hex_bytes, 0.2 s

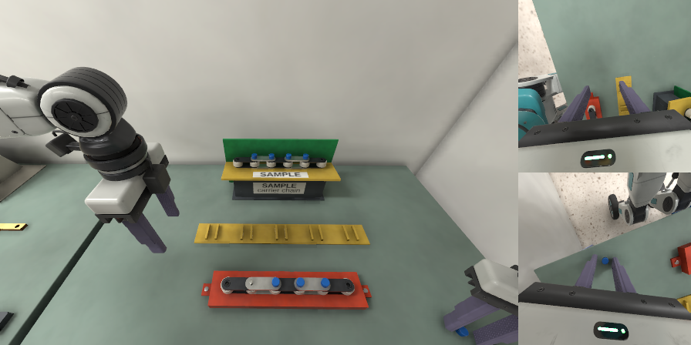R 398 472 66, -6 99 -11, -86 0 50, 36. L -189 345 209, 0 100 0, 0 0 100, 70. Base. Camera 488, 0 68 74, 100 0 0

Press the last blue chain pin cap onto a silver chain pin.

7FF806813800800800B84800800800800800800740800800800
